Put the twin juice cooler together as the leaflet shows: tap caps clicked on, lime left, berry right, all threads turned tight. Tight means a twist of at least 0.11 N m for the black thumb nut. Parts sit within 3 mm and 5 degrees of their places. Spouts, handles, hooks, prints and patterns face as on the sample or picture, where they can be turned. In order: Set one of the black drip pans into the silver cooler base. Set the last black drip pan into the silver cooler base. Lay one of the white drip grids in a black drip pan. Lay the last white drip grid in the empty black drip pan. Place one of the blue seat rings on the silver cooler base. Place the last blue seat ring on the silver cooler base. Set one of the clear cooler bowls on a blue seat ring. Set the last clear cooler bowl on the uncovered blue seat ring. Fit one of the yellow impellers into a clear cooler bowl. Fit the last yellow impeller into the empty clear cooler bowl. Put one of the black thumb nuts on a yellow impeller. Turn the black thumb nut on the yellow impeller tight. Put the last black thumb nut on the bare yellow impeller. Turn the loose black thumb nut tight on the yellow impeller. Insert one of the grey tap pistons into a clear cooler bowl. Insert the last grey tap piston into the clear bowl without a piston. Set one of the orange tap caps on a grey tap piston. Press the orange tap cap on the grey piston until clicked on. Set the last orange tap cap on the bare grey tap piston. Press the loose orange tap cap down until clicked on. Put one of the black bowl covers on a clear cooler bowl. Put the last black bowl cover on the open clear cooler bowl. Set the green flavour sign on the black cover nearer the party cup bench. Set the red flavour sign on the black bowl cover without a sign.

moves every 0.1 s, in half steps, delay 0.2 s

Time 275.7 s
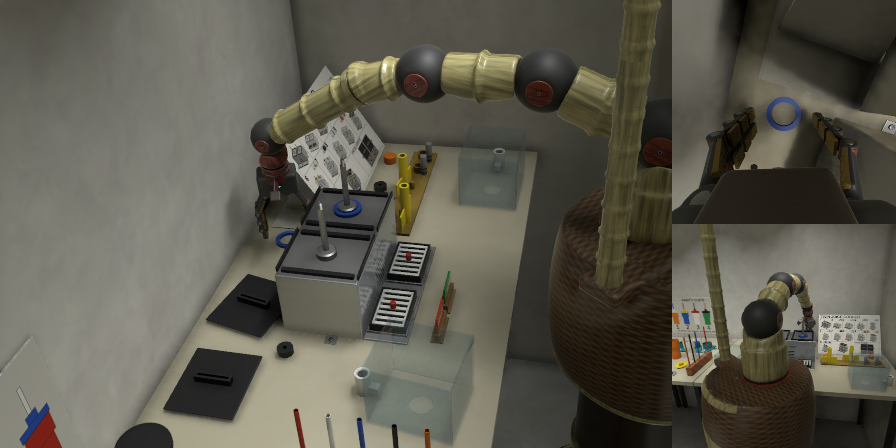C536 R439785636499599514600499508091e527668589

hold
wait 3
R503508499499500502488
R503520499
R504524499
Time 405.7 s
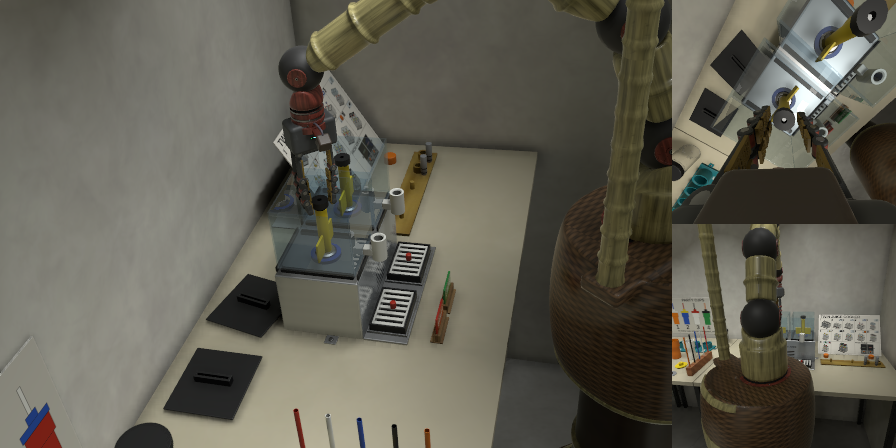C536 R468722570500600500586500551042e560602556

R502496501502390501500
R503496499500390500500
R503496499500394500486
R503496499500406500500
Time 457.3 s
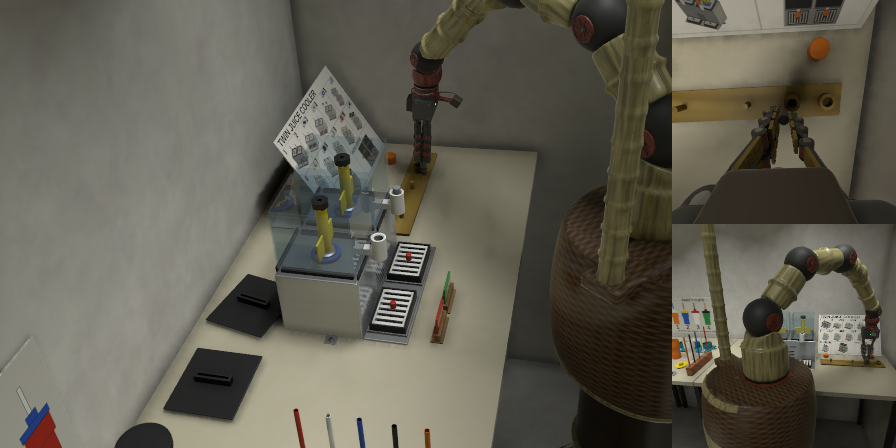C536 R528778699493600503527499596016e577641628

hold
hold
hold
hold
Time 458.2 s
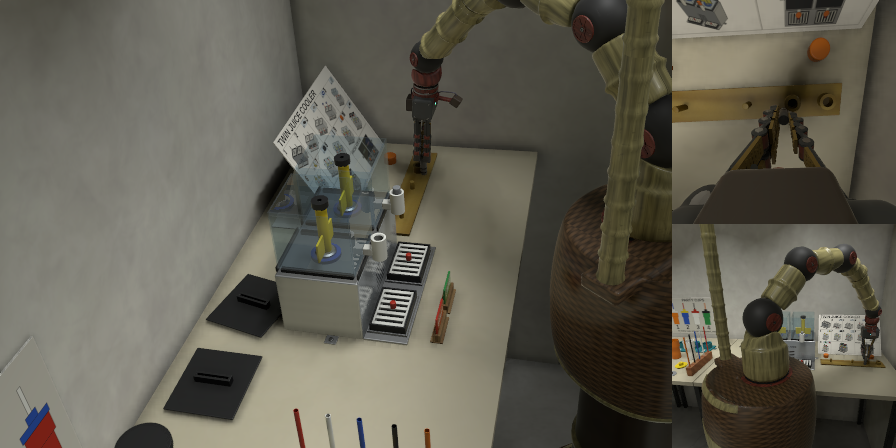C536 R528777699493600502527499596015e577641627

R501460465
R500466441
R500462414
R499452395
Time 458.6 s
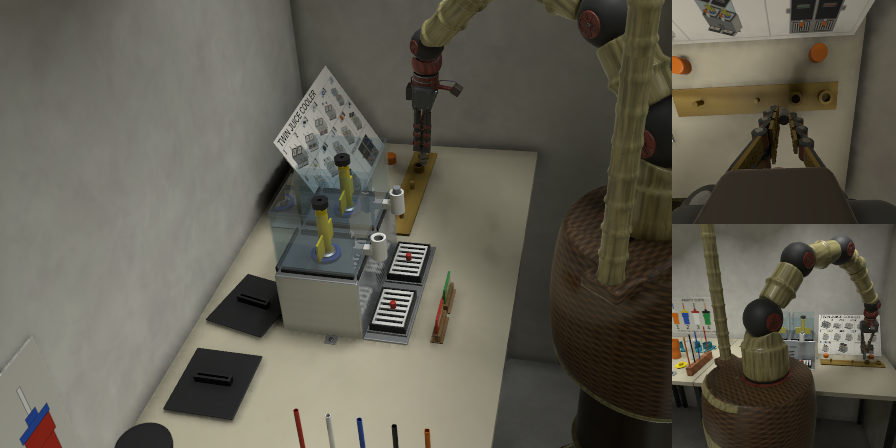C536 R528767695493600503527499596015e578633623

R499446384
R499448382
R499450382
R499448384
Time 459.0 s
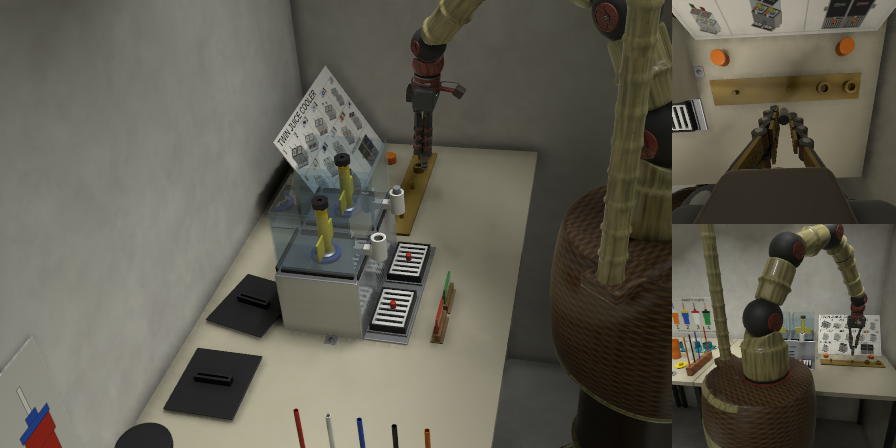C536 R528758673493600504527498596015e580618609

R499448384
R499448384
R495448381
R493448381
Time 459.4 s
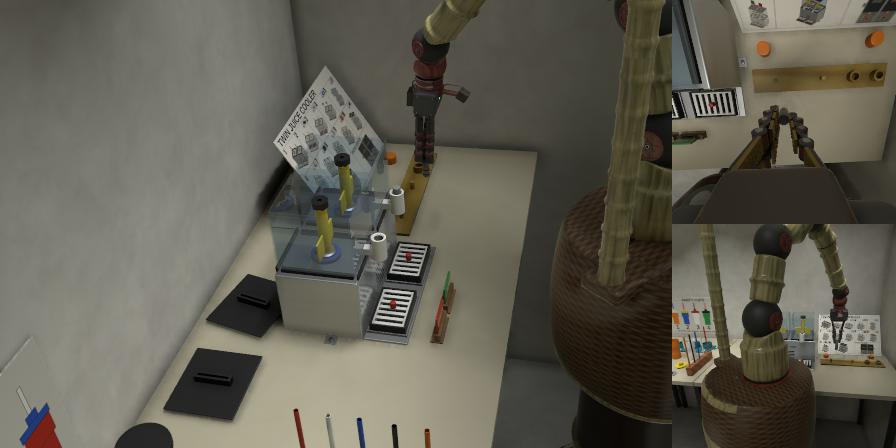C536 R527748648493600504527498596015e583604591

R488450383
R484452384
R478454384
R471456384
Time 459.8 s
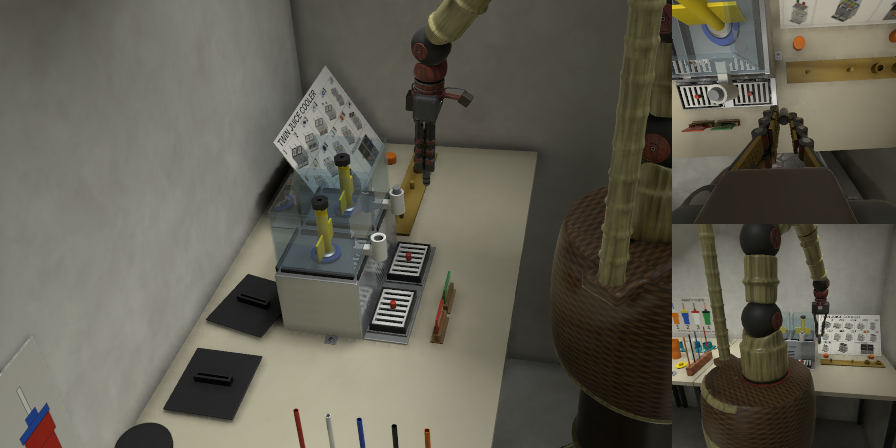C536 R525737622493600504527498596015e589594574

R463458384
R456458386
R451460390496498501500
R443462394
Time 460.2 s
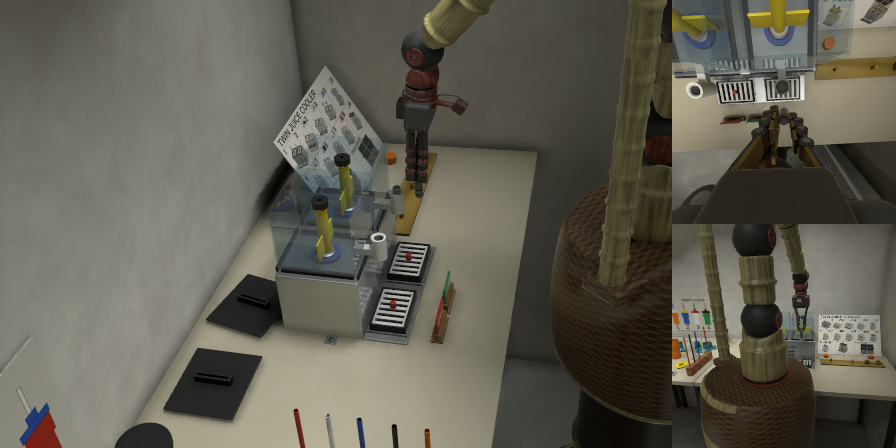C536 R518728596493600504527498596015e594589561

R438472403
R436482417
R448490438
R463496457
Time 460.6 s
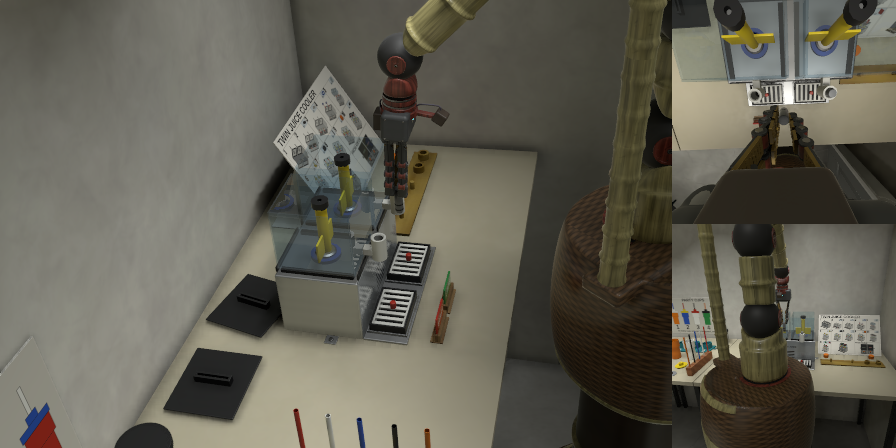C536 R506721574493600503527499596015e592588553

R478496476
R491496489
R497496495
hold
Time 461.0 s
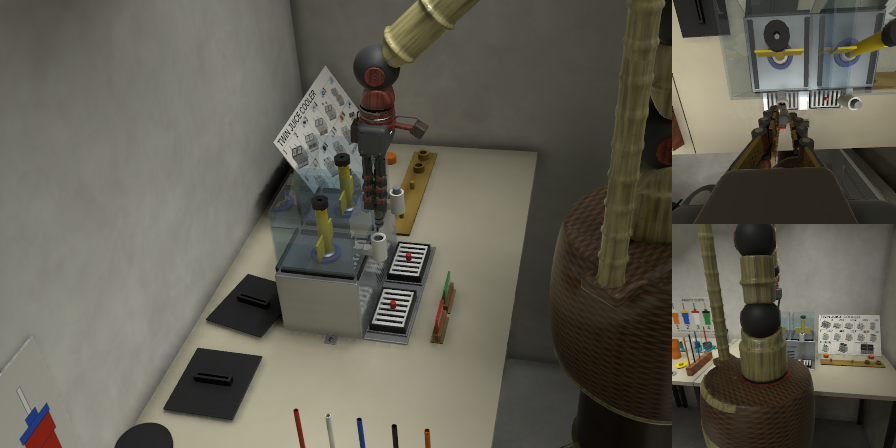C536 R497720563493600502526500596015e586589551

hold
hold
hold
hold
hold
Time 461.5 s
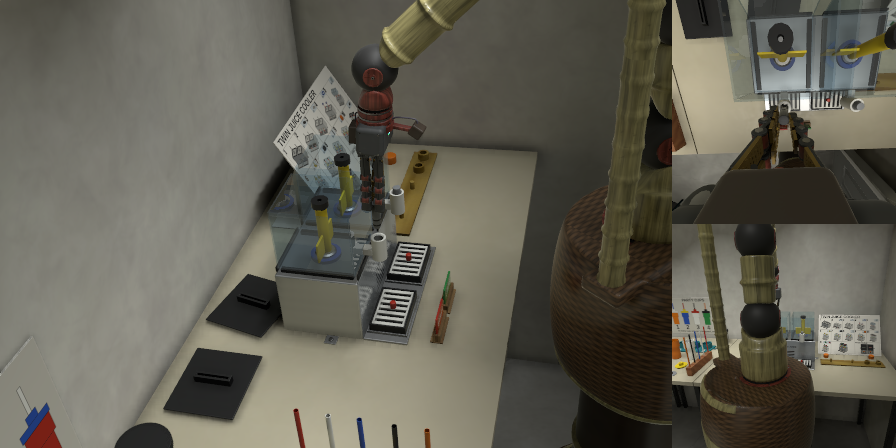C536 R496720563493600502526500596015e586589551

hold
hold
R504496499
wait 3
R504510501
R504522501
R504526501
R504522499
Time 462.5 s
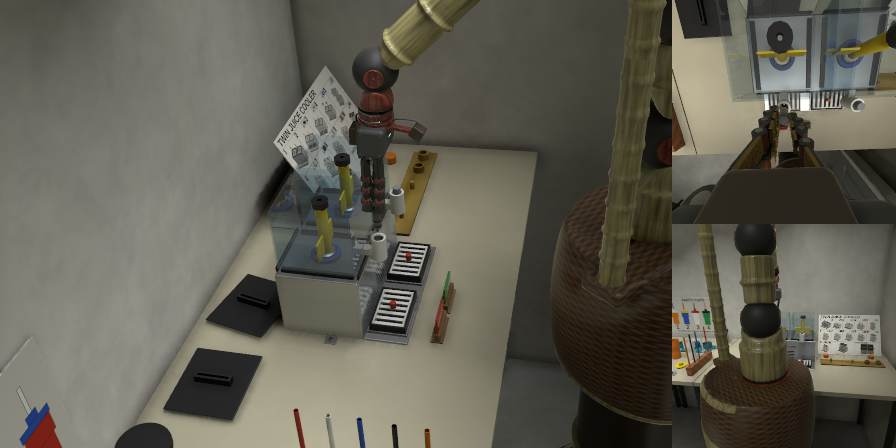C536 R496722563493600502526500596015e585590551

R504516499
R504510499
R503504499
hold
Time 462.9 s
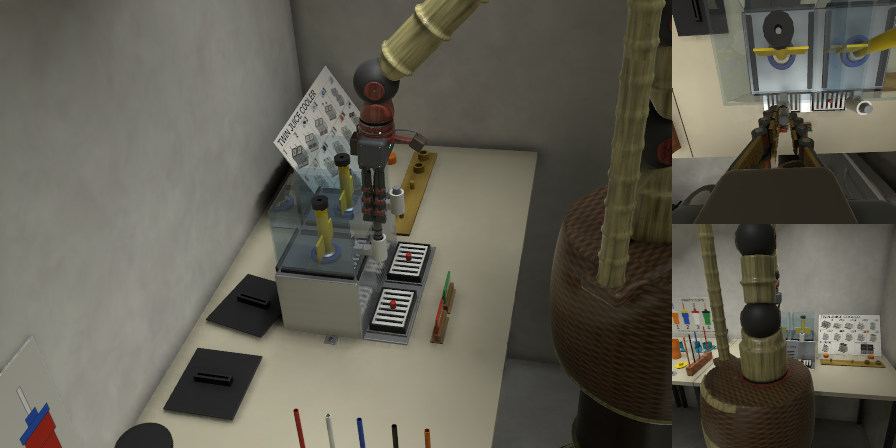C536 R496727563493600502526500596015e582591551

hold
hold
R504508499
R504522499
R504536501
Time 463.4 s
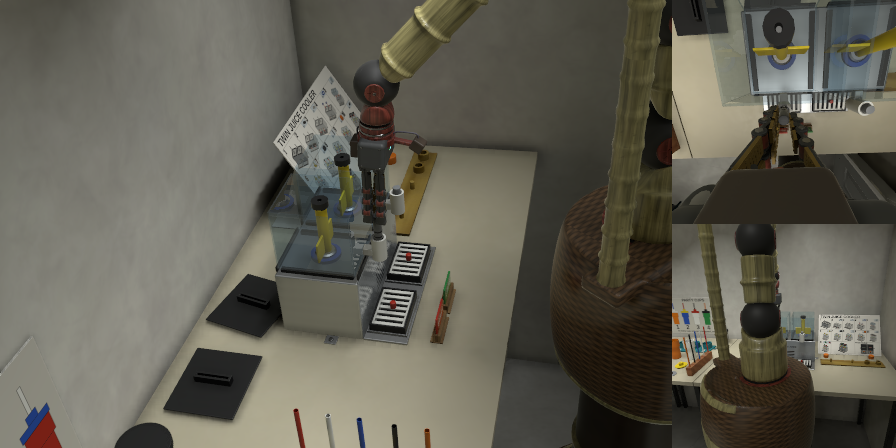C536 R496728563493600502526500596015e582592551

R502540501
R503534499
R504518499
R504504499
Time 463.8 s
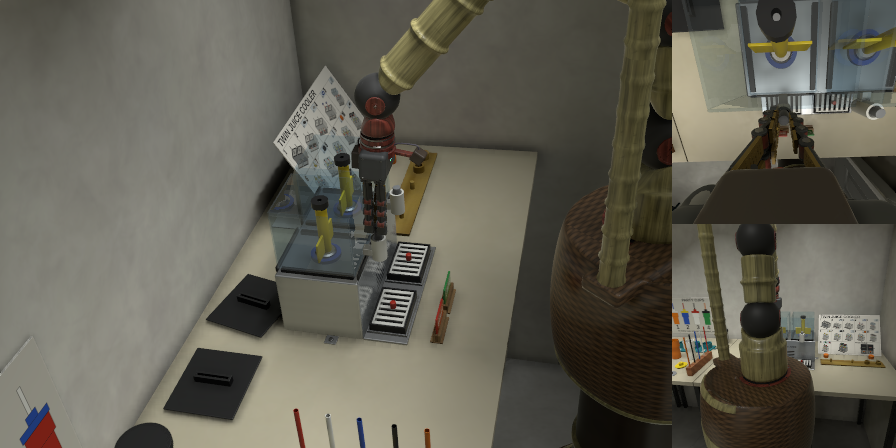C536 R496736563493600502526500596015e577595552

hold
hold
hold
R503498499500500500510
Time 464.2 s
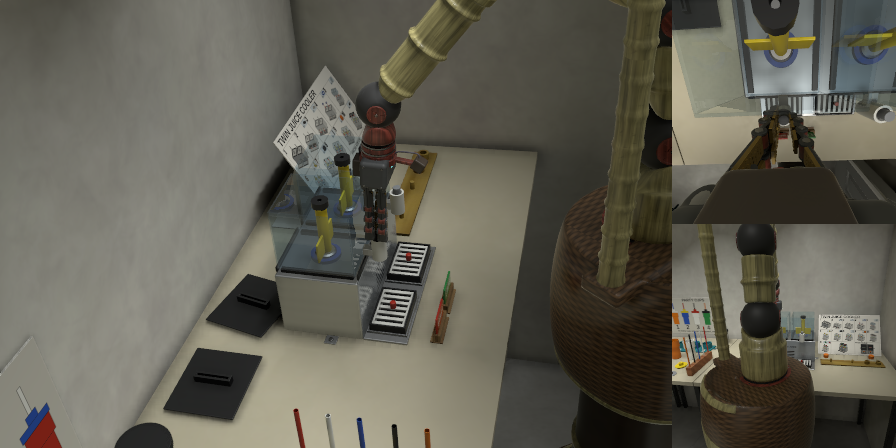C536 R496738563493600502526500596015e576596552

R503498499500500500509
hold
hold
hold
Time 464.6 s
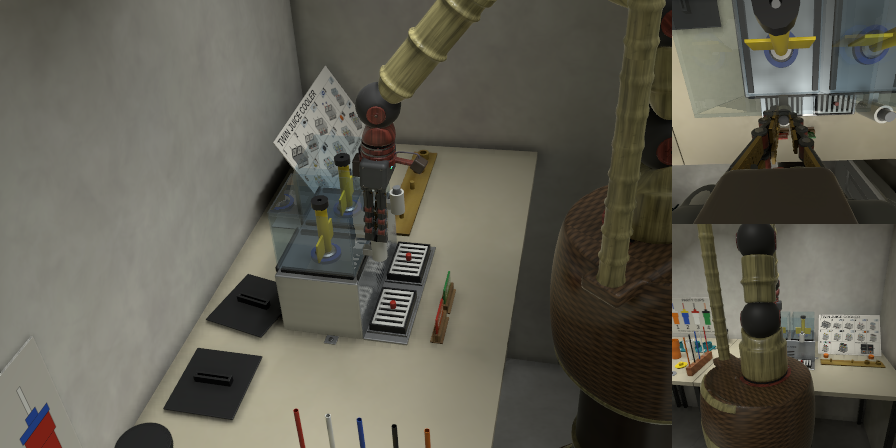C536 R496739563493600502526500596015e576596552

hold
R504496501
hold
hold
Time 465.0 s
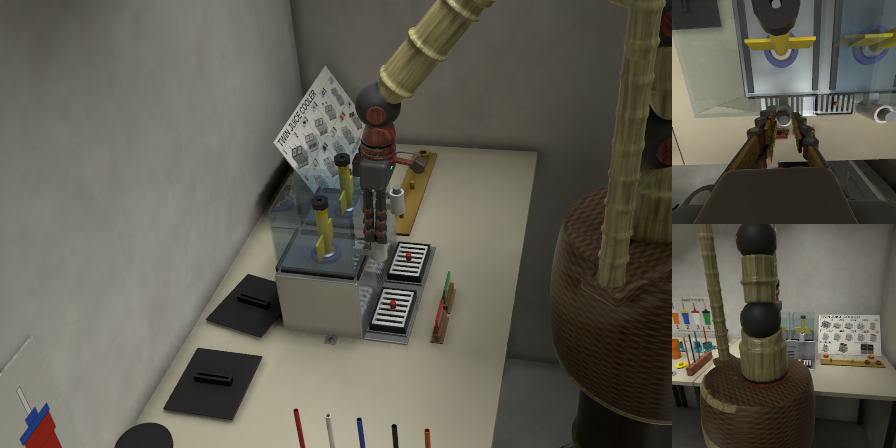C536 R496739563493600502526500596024e576596552

hold
R506482500500500500537
R511466505
R521454519
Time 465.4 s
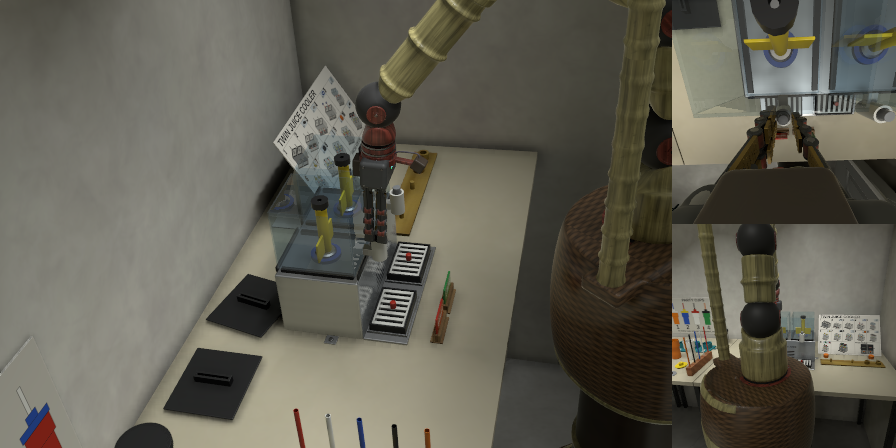C536 R496738563493600502526500596024e576596552

R535450534
R550452555
R555454572
R551452585
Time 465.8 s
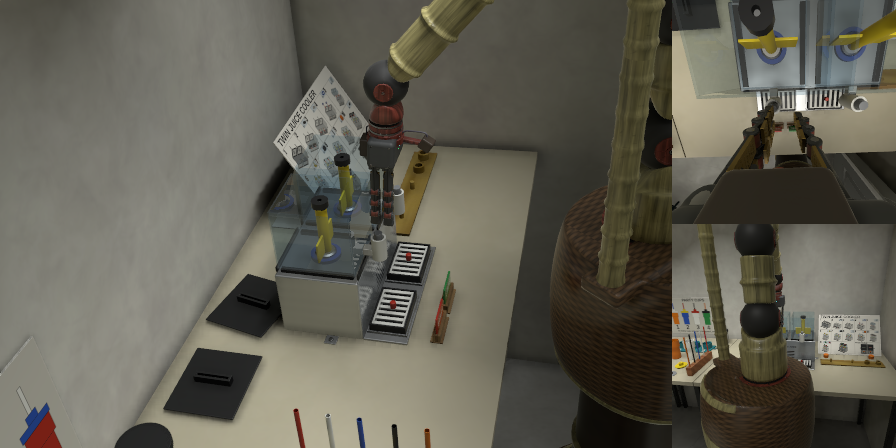C536 R500730567493600502526500596032e584592553

R541446597
R524440604
R508440603
R490450598
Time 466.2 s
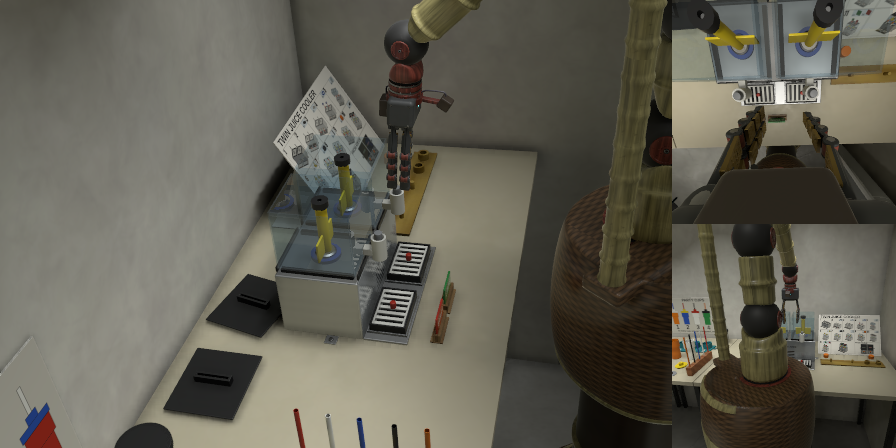C536 R511718588492600501526501596061e595587557

R477464593
R464478596
R454488599
R449494603
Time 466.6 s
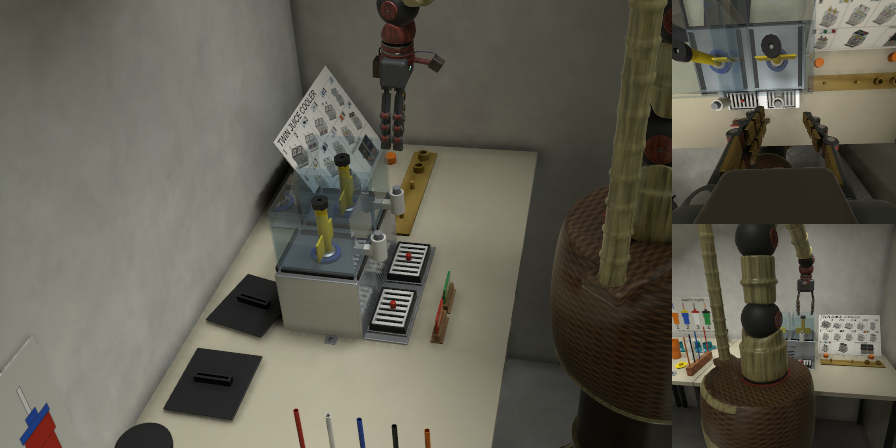C536 R508709610493600501526501596061e594587563

R451496602
R456502593
R463510578
R472530562
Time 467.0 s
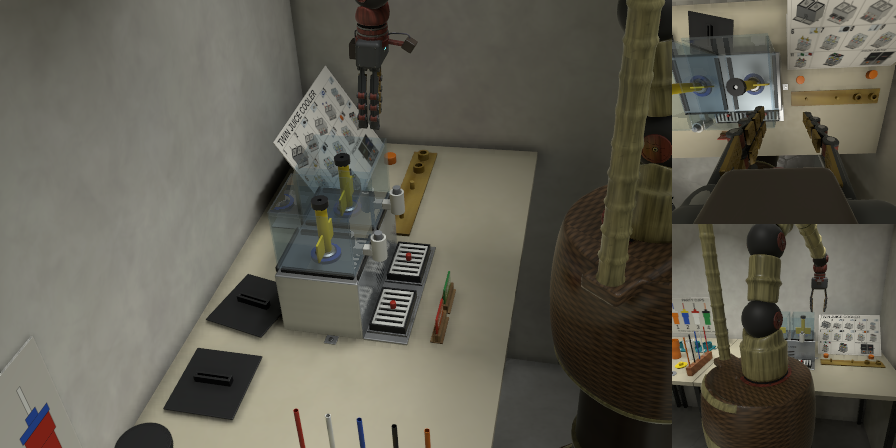C536 R498708630494600501526501596061e582594576

R480552550
R486574538
R489586528
R495594515
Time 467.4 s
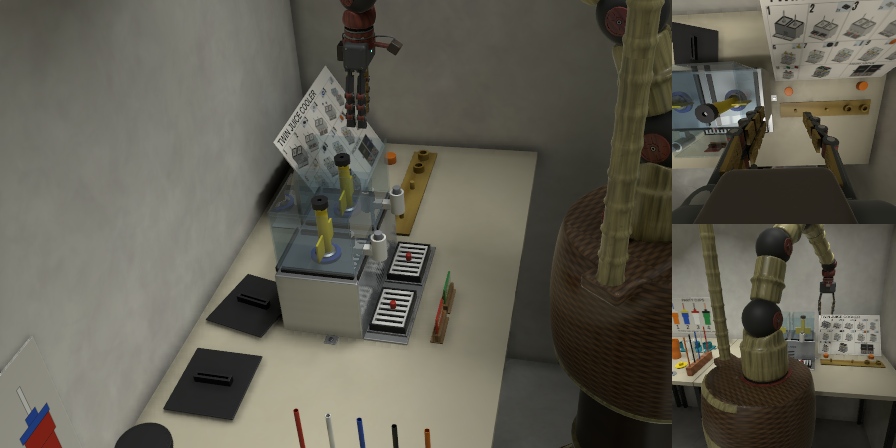C536 R490717646494600501527501596061e572602586

R500598506
R504608501
R505618497
R503622497
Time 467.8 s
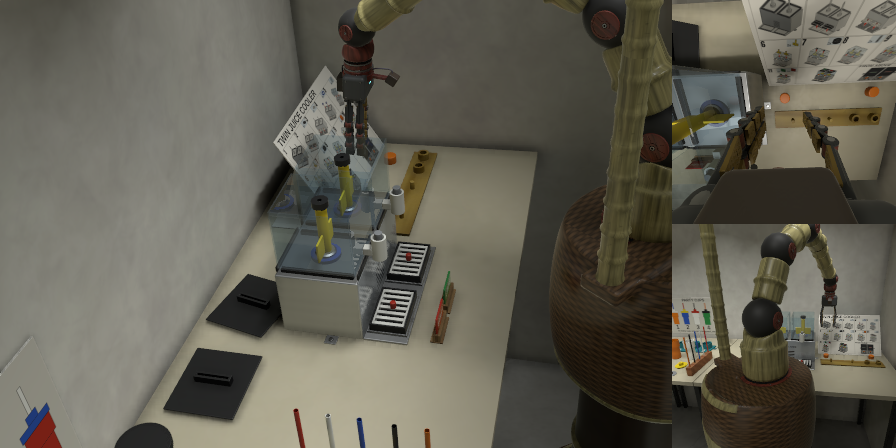C536 R489739649494600501526500596061e565612593

R503620497
R503612497
R505600497
R503574497
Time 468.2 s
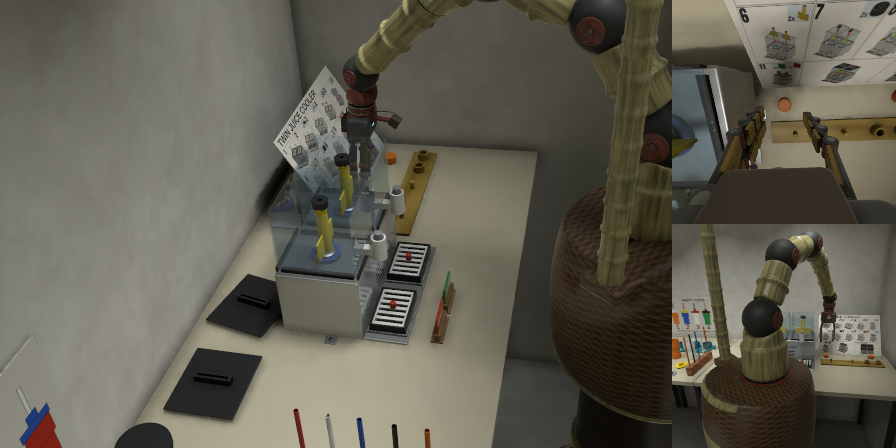C536 R489765650494600501527500596061e558626599

R503548497
R503526497
R505514497
hold
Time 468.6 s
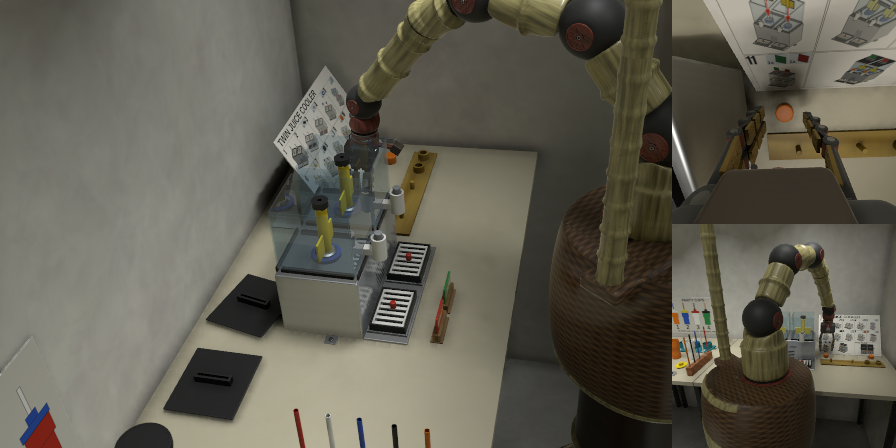C536 R489781649494600502526500596061e554636602

hold
hold
hold
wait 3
R504506501502500501488
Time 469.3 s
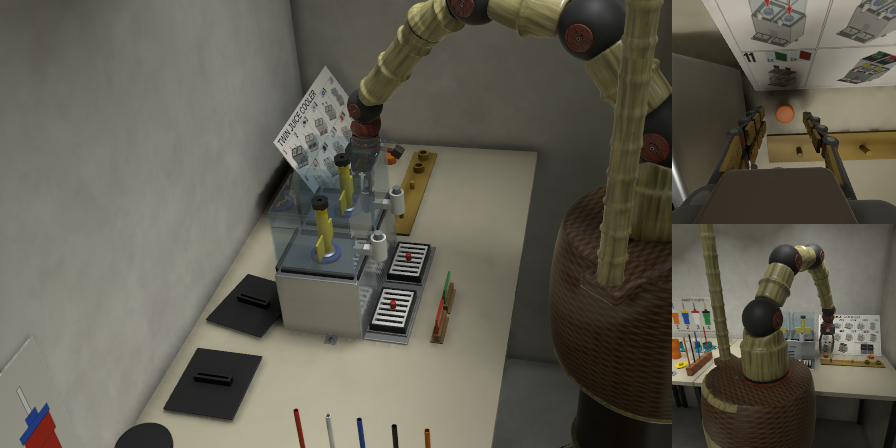C536 R489782649493600502526500596061e553638603

R504516501
R504528501
R504530501
R504526499
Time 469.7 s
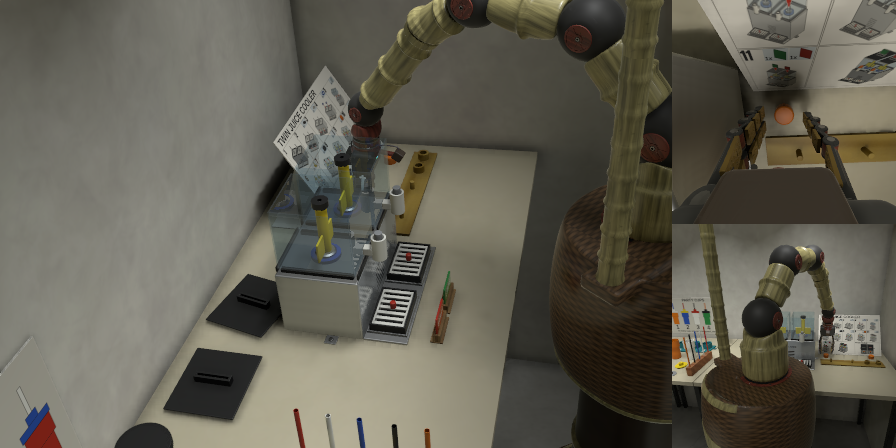C536 R489785650493600503526499596061e553639603

R503516499
hold
hold
hold
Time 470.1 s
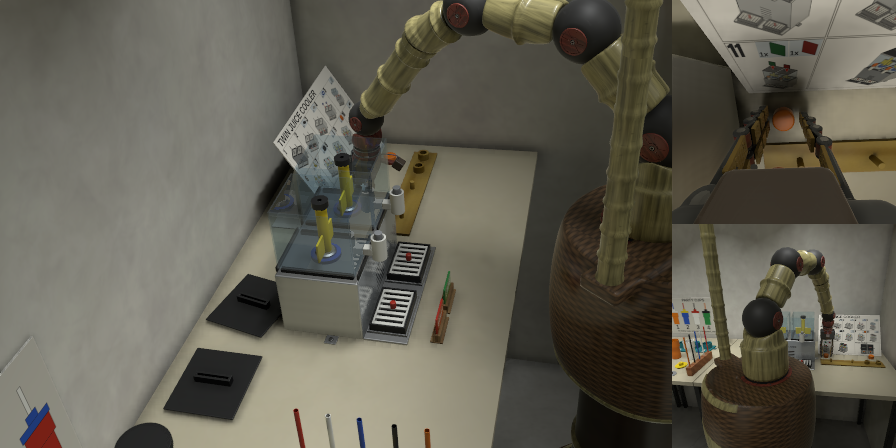C536 R489791650493600502526499596049e551643604

R504498499500500500478
hold
hold
hold
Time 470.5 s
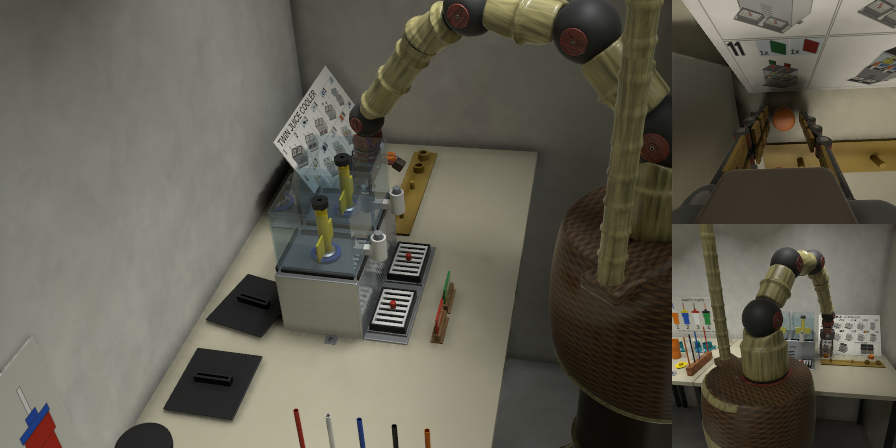C536 R489791650493600503526499596049e551644604

hold
hold
hold
hold
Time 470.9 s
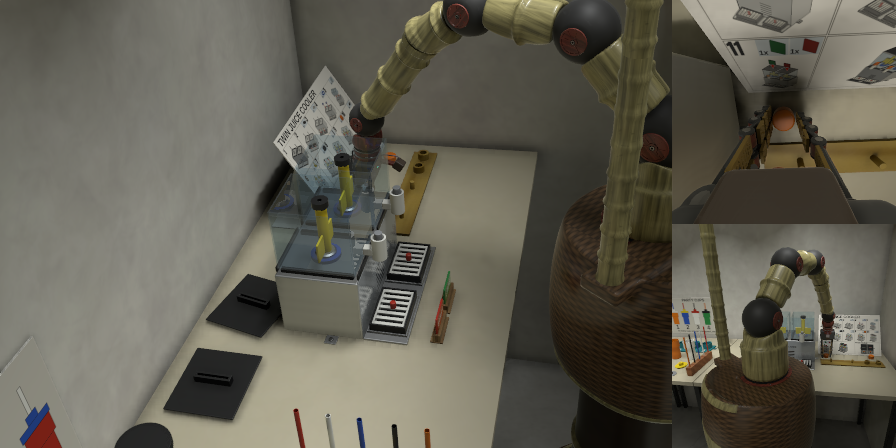C536 R489791650493600503526499596035e551644604

hold
hold
R503496499500500500490
hold
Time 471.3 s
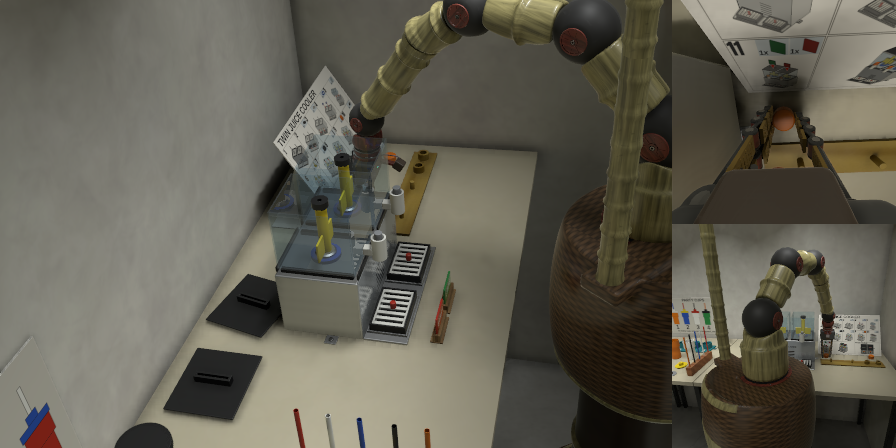C536 R489791650493600503526499596033e551644604

hold
hold
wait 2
R504480499
R507460498
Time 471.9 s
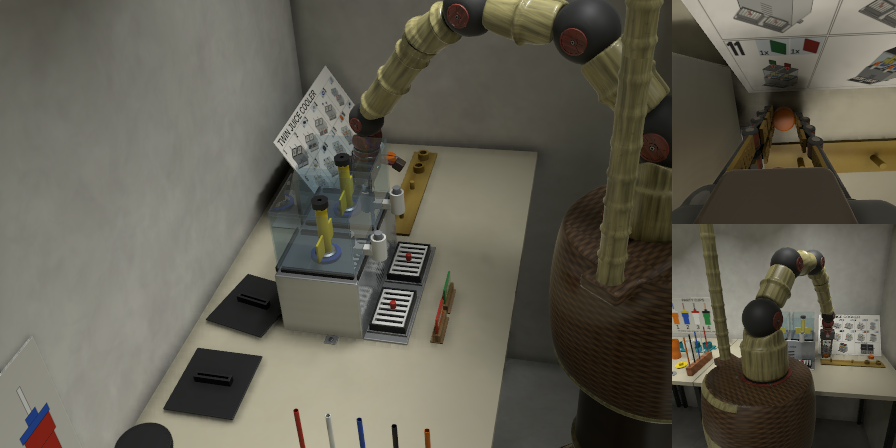C536 R489791650493600503526499596033e551644604

R515432492
R524412484
R529392482
R532382479498500499500
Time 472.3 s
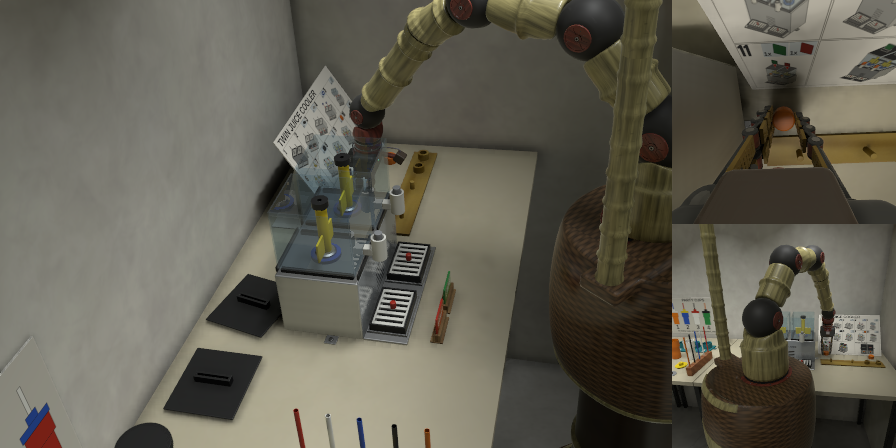C536 R490785649493600503526499596033e554637602

R532378479
R533380481
R533380481
R532380479
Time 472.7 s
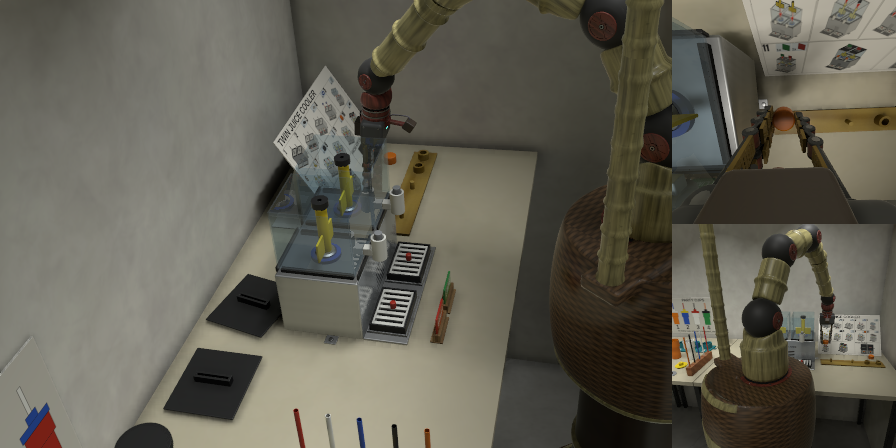C536 R497759645492600503527499596033e564618595

R532378479
R532380479
R532390479
R532402479
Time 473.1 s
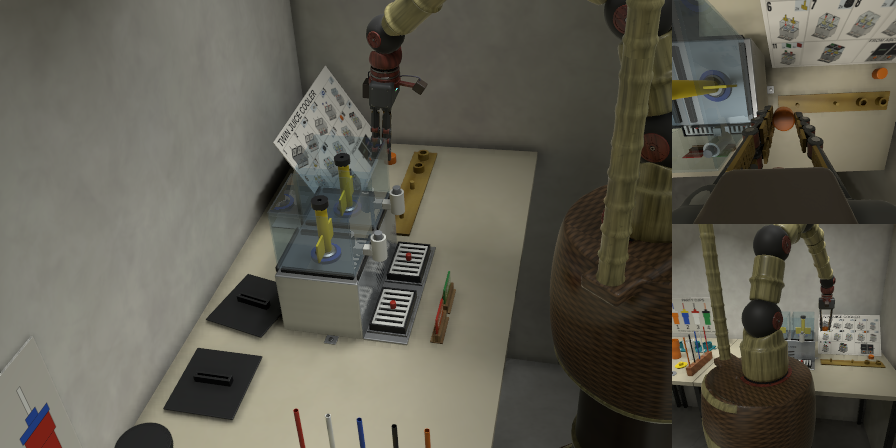C536 R503734640492600503527499596033e576603585

R535422475
R538442472
R540466464
R538488458
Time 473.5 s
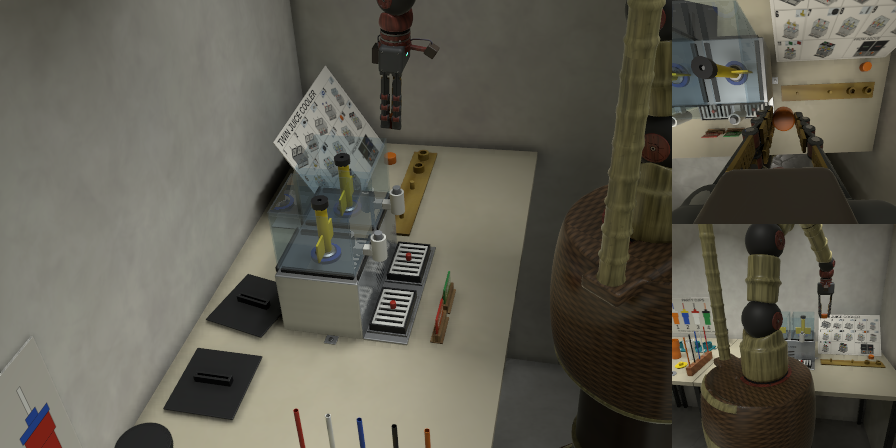C536 R509715636492600503527499596033e587592577

R530512453
R519530447
R503544438
R489550429
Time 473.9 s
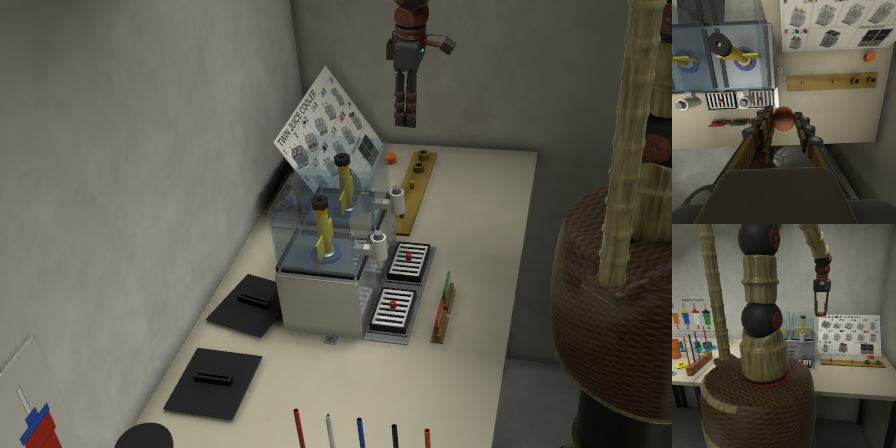C536 R517710627493600503527499596033e594588570

R473550426
R465548430
R468534448
R477522466
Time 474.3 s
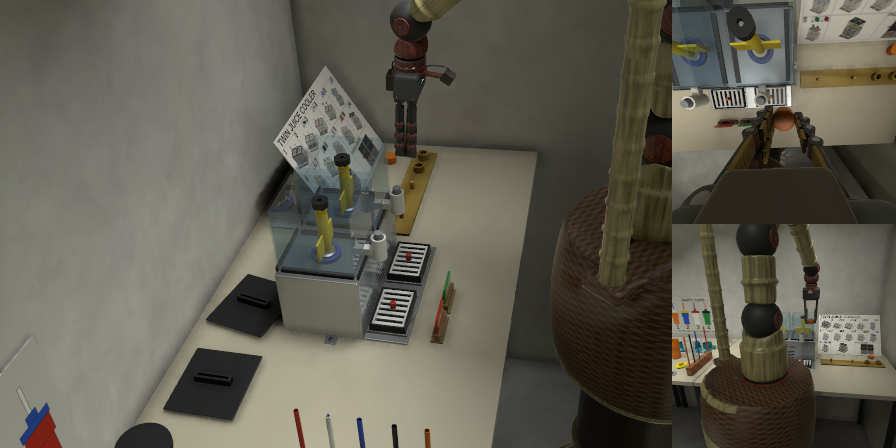C536 R514722612494600503527499596033e591590567

R487510481
R495502490
hold
hold
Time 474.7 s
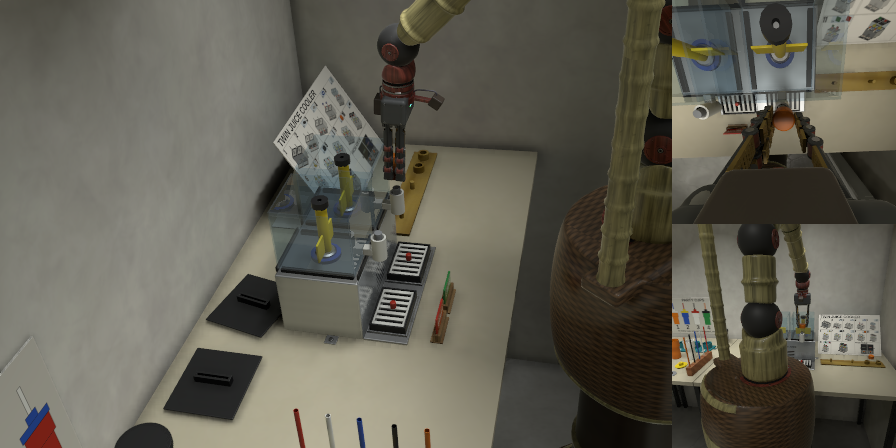C536 R509728604494600503527499596033e586592566

hold
hold
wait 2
R502510501
R502522501
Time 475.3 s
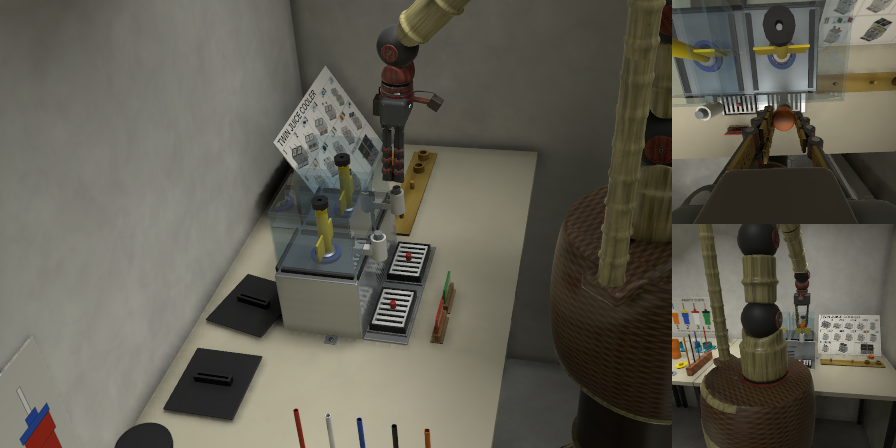C536 R508728603493600502526500596033e586592566

R504526499
R504522499
R504518499
R504510499
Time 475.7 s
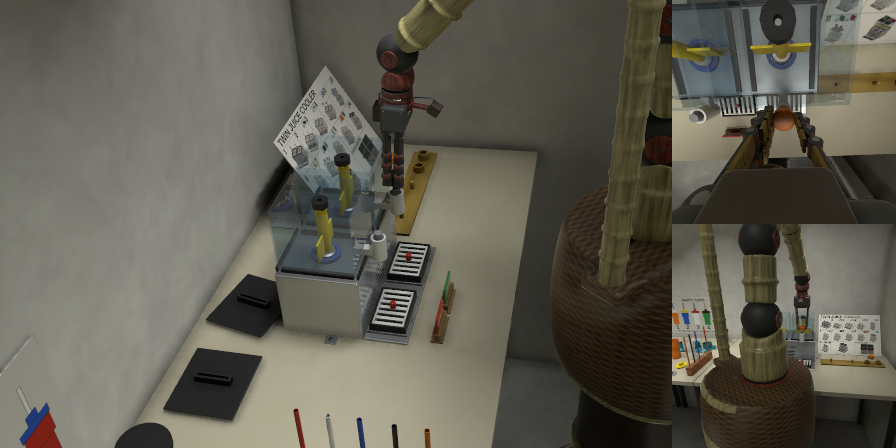C536 R508732603493600502526500596033e583594567

R504504499
R503498499
hold
hold
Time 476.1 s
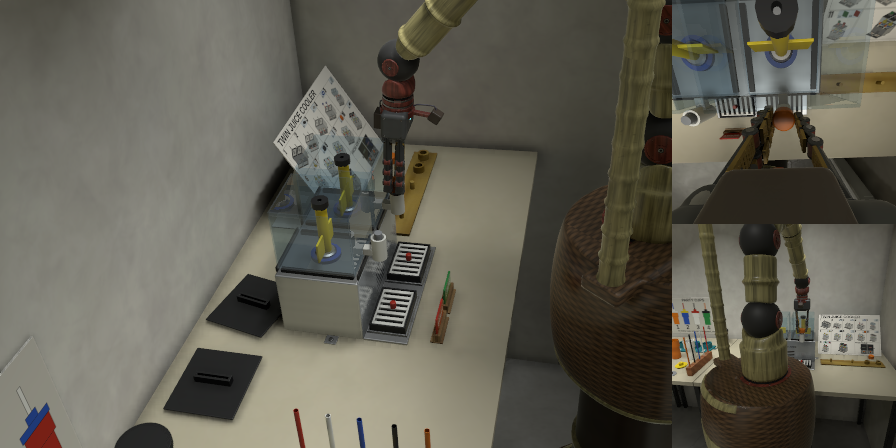C536 R508736603493600502526500596033e582595567

R504500501
R504504501
R503506499
R503504499502500501510
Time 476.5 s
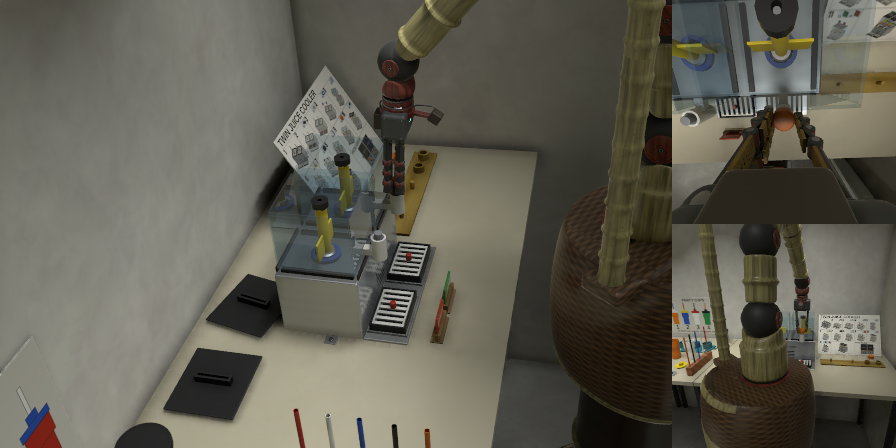C536 R508736603493600502526500596033e582595568

R503502499502500501509
R504498499500500500500
hold
hold
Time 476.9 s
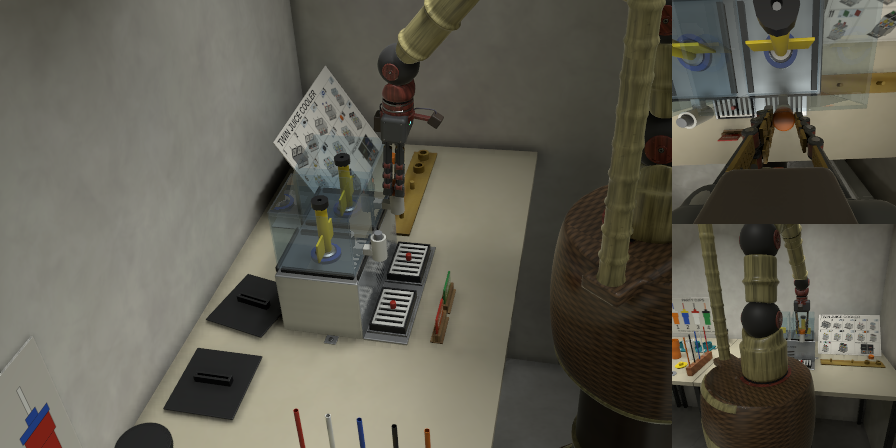C536 R508738603493600503526499596036e581596568

hold
R503494499
R503484499
R503472499
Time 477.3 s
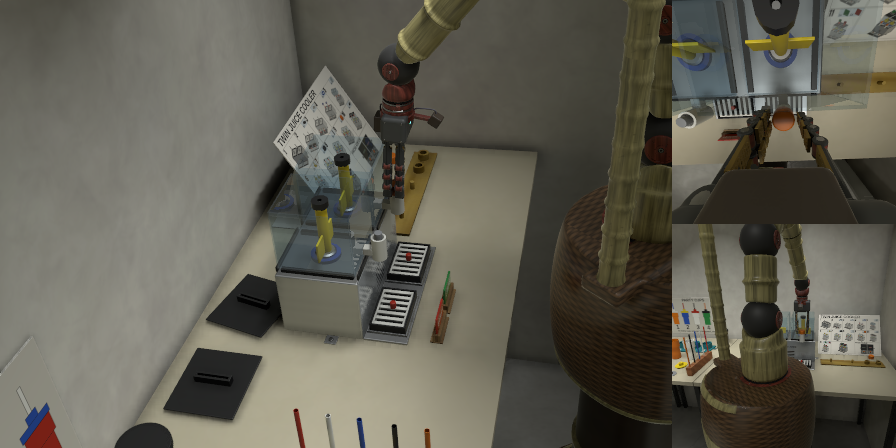C536 R508738603493600503526499596042e581596568

R504468499
R504472499500498500500
R503484499
hold
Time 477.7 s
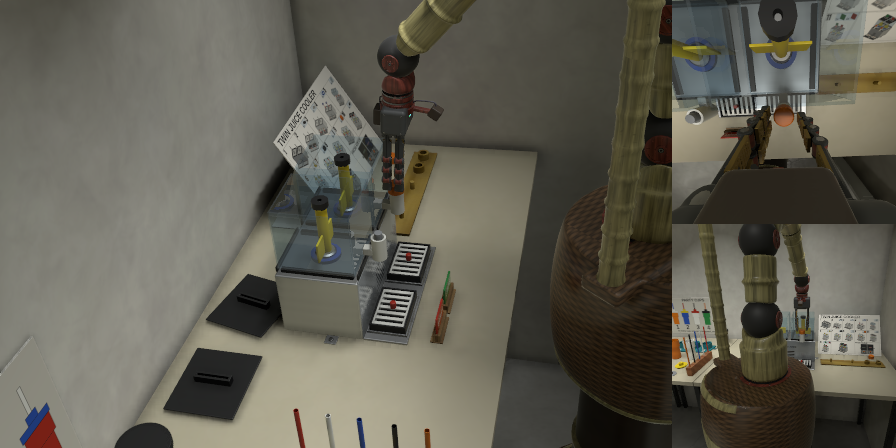C536 R508733603493600503526499596042e583594567

hold
R504496499500500500460
R504496499500500500460
R504496499500500500460
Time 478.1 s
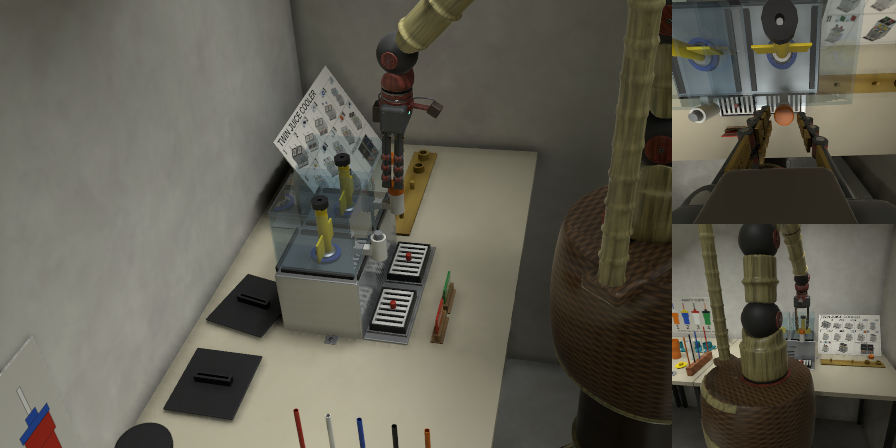C536 R508732603493600503526499597042e584593566

hold
hold
R503496499499500502462
hold
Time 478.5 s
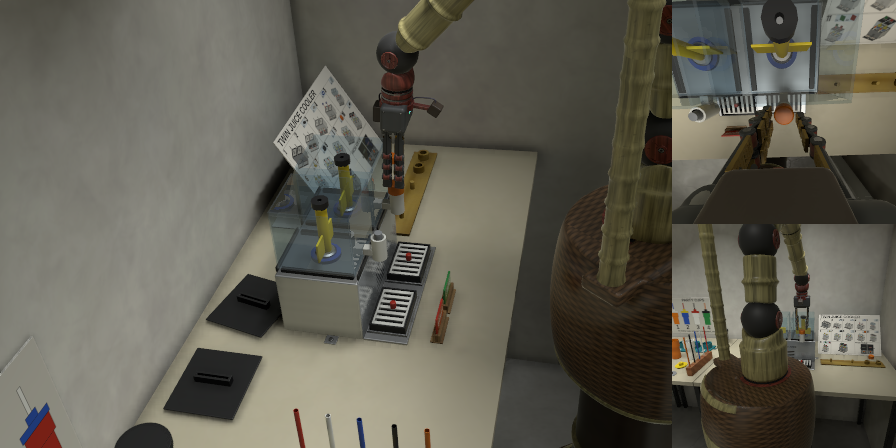C536 R508732603493600503526499597038e584593566

R504496499500500500500
hold
hold
R502498501
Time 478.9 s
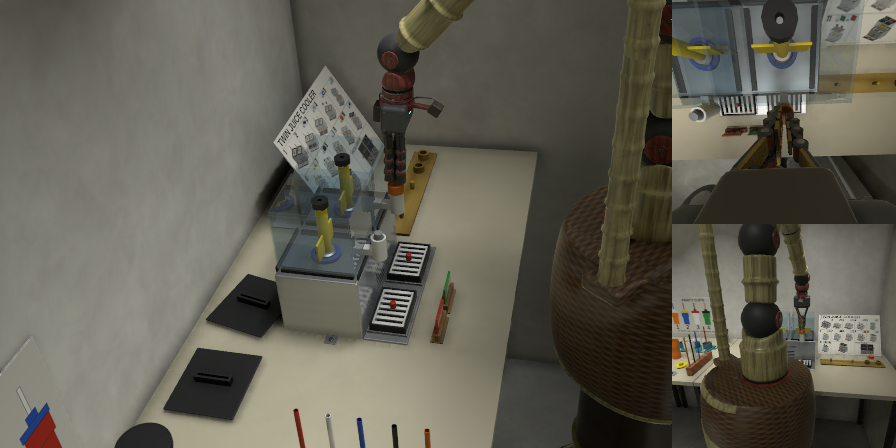C536 R508732603493600502526499597000e584593566

R502502501
R504506499
R504508499
R504508499
